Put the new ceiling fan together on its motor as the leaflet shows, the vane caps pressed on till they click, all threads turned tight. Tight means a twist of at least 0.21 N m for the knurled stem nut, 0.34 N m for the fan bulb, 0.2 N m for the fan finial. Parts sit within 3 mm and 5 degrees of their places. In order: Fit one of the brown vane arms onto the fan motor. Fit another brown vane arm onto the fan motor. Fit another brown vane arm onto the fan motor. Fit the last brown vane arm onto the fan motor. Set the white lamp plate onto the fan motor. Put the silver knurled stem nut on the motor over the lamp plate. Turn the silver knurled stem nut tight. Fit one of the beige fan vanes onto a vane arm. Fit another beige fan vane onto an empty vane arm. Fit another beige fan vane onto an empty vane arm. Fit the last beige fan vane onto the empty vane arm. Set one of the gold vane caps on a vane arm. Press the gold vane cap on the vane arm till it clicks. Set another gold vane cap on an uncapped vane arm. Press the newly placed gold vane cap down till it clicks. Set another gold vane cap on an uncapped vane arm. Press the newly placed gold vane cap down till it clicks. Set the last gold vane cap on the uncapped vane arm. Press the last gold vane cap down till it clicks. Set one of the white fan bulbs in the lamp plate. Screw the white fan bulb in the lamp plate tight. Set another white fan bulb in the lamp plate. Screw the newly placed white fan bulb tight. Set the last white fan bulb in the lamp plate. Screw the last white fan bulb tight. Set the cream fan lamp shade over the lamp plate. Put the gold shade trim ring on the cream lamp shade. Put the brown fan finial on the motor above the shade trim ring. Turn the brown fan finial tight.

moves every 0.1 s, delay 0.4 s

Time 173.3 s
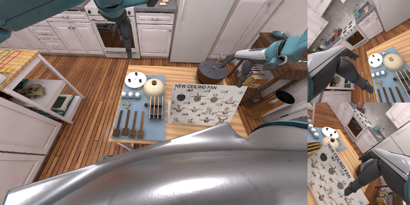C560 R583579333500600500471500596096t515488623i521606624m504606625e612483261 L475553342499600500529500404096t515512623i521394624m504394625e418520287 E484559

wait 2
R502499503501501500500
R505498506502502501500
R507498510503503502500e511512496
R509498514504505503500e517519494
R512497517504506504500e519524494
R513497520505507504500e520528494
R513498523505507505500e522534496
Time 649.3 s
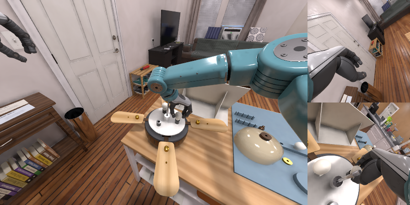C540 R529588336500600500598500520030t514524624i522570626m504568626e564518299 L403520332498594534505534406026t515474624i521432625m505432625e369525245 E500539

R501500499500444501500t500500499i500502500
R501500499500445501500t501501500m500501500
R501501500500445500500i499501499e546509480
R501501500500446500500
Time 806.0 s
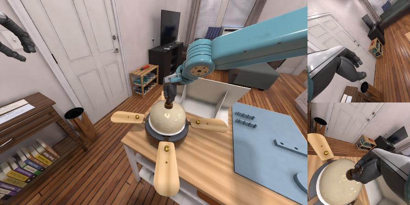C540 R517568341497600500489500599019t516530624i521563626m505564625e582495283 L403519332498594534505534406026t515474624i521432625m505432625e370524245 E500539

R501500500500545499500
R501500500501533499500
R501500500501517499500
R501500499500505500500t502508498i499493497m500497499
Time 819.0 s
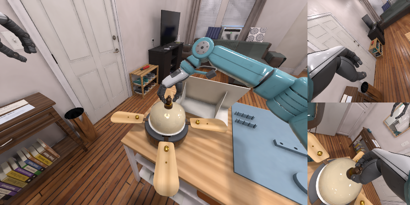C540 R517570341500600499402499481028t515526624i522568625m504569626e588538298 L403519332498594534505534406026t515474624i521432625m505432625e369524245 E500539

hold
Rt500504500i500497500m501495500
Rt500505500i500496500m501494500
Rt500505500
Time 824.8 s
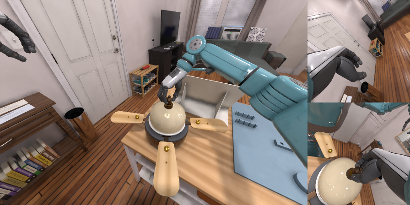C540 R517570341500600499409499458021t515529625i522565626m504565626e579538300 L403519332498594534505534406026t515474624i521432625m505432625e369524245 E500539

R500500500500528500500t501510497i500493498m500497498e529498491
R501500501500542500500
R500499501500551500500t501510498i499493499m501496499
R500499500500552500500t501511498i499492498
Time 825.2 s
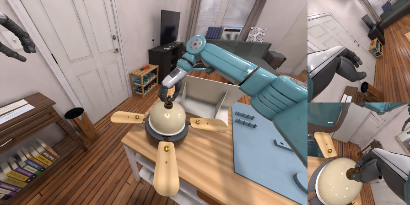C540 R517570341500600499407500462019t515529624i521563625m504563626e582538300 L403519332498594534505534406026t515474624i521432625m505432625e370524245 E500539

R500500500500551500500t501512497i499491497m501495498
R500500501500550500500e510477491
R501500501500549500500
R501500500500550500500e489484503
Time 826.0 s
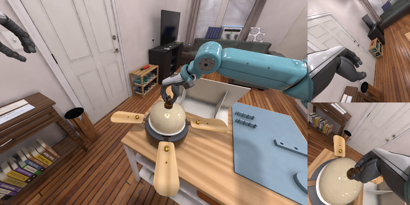C540 R517570341500600499443501582018t515531624i521563625m504564625e597527292 L403519332498594534505534406026t515474624i521432625m505432625e370524245 E500539

R501500500500556500500e449483509
R501500500500552499500e450480503 Le500499500
R501500500500544499500e457481499
R501500499500531499500e468485497
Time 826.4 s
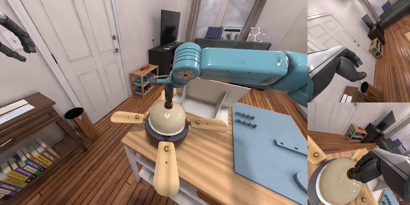C540 R517570341499600499520501598018t515531624i521563625m504563625e580522297 L403519332498594534505534406026t515474624i521432625m505432625e370524245 E500539

R501499499500515500500
hold
R501500499500500500500
hold
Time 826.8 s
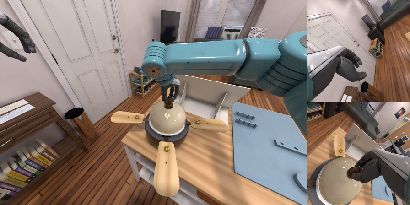C540 R517570342500600500579500562018t516530624i521563625m505563625e563514298 L403519332498594534505534406026t515474624i521432625m505432625e370524245 E500539

R500500499500500500500
hold
hold
hold
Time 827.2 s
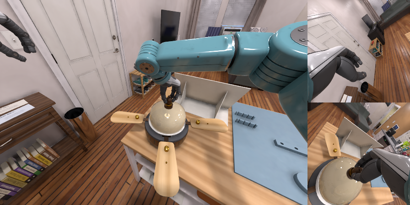C540 R517570341500600500584500555018t516530624i521562625m505563625e561514297 L403519332498594534505534406026t515474624i521432625m505432625e370524245 E500539

Rt500508498i500495499m500497499
R501500499499496500500t500502500i500499500m500499500
R501500499499485500500t500499500i500501500m500501500
R500500499500471501500t500499500i500501500m500502500
R500500499500457501500t499498500i500502500m500503500
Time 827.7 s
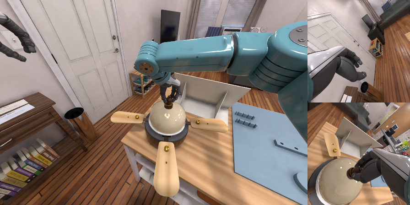C540 R517570341500600500584500554018t516530624i522563625m505563625e561514297 L403519332498594534505534406026t515474624i521432625m505432625e370524245 E500539

R500500499500448501500t499498500i500502500m500503500e549499491
R500500499500444501500t499497500i500503500m500503500
R500500499500443501500
R501500499500443501500e545516488
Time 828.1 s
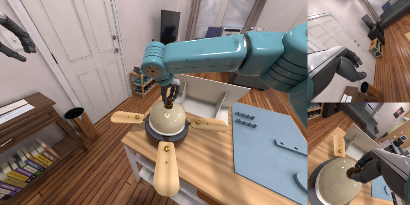C540 R517570341500600500558500581022t516528625i522565626m504565625e571513297 L403519332498594534505534406026t515474624i521432625m505432625e369524245 E500539

R501500500500444501500
R500499500500447501500i499500500
R501500501500451501500
R501500501500453501500
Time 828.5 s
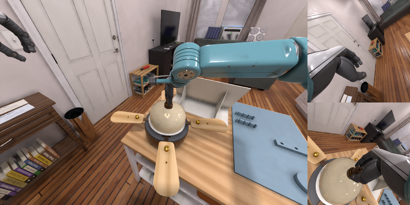C540 R517570341500600499490501599027t516525625i522568626m504568625e587516293 L403519332498594534505534406026t515474624i521432625m505432625e369524245 E500539

R500499501501453501500e496530509
R500500501501452500500e485536514
R501501501500448500500
R501501500500447500500
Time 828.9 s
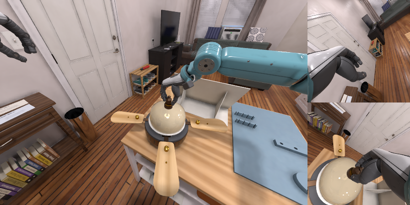C540 R517570341500600499419501559028t516525625i521568626m504568625e599527291 L403519332498594534505534406026t515474624i521432625m505432625e369524245 E500539

R500500500501454501500
R499500500501466500500
R500500500500482499500
R500500500500494499500
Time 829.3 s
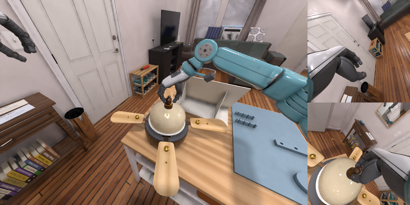C540 R517570341500600499401500489028t516525625i521568626m504568625e588538297 L403519332498594534505534406026t515474624i521432625m505432625e369524245 E500539

hold
hold
Rt500505500i500495500m500496500
Rt500506500i500494500m500495500
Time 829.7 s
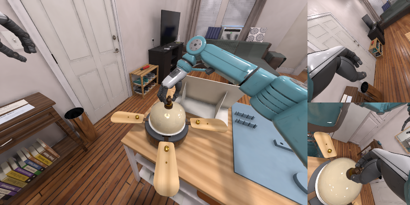C540 R517570341499600499409499458028t516525625i521568626m504568625e579538300 L403519332498594534505534406026t515474624i521432625m505432625e370524245 E500539

Ri500494500m500495500
Rt500505500i500498500m500495500
Rt500503499i500496499m500499499
R501500501500503500500t500508498i500493498m500498499
R501500500500514500500t501513496i500490497m500496498
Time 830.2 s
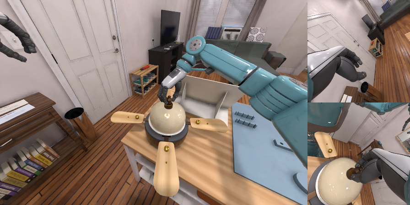C540 R517570341500600499409499458022t516528625i521565626m504565625e579538300 L403519332498594534505534406026t515474624i521432625m505432625e369524245 E500539

R500500500500527500500m500495498e530499490
R500500500500541500500t501514496i499489497m500494498
R500500500500551500500
R500500500500553500500
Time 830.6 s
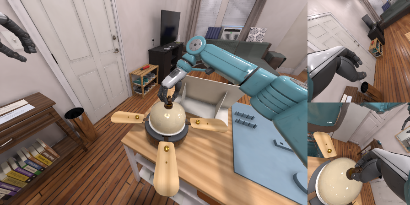C540 R517570341500600499406500466019t515530625i522563626m504564626e582538300 L403519332498594534505534406026t515474624i521432625m505432625e370524245 E500539

R500500500500551500500e520480487
R500500500500550500500
R501500500500549500500
R501500500500550500500
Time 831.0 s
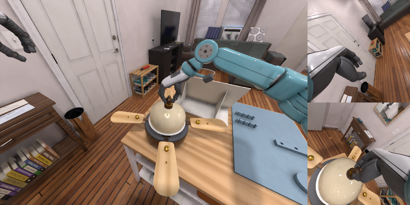C540 R517570341500600499405501532018t515531624i522563626m504564625e596535294 L403519332498594534505534406026t515474624i521432625m505432625e369524245 E500539

R500500501500554500500
R500500501500556499500
R500500500500557499500
R501500500500557499500
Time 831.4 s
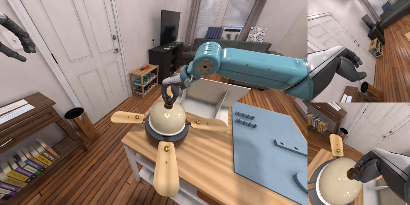C540 R517570341500600499450501587017t515531624i522563626m504564625e597526292 L403519332498594534505534406026t515474624i521432625m505432625e370524245 E500539

R501500500500557499500e449491511
R500500500500552499500t503513496e450482504 Le500499499
R500500500500544499500e455477498
R501500500500531499500
